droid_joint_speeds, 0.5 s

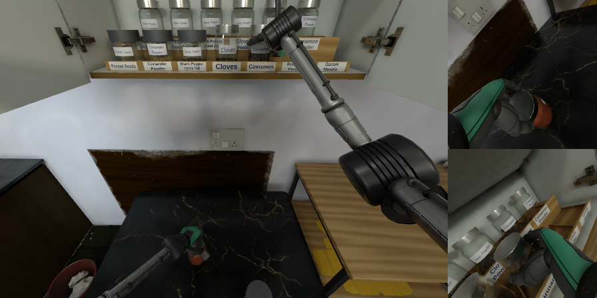R joints 77 11 -36 68 0 -66 118, 747 -125 1490, 85 45 -27, 47 -88 2, 74, tips 15 3 125, 21 91 126, 4 92 125, -13 90 122, -28 89 109. L joints 14 21 -46 68 7 -32 30, 446 122 759, 0 1 -100, -96 27 0, 65, tips 15 -10 125, 21 -90 126, 3 -91 125, -13 -85 122, -26 -83 111. Torso joints 454. Base. Head 0 36. Camera 88 0 1530, 81 0 -58, 0 -100 0

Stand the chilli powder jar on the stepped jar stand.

[0.00, 0.00, 0.00, 0.01, 0.00, -0.01, 0.00, 0.22, -0.004, -0.092, 0.018, 0.002, 0.052, 0.002, -0.001, 0.028, 0.002, -0.002, 0.016, 0.000, 0.000, 0.000, 0.000, -0.04, 0.08, 0.02, 0.22, 0.03, -0.14, 0.00, 0.47, 0.000, 0.000, 0.000, 0.000, 0.000, 0.000, 0.000, 0.000, 0.000, 0.002, 0.009, -0.002, 0.000, 0.000, 0.000, 0.000, 0.000, 0.000, 0.000, 0.00, 0.00]
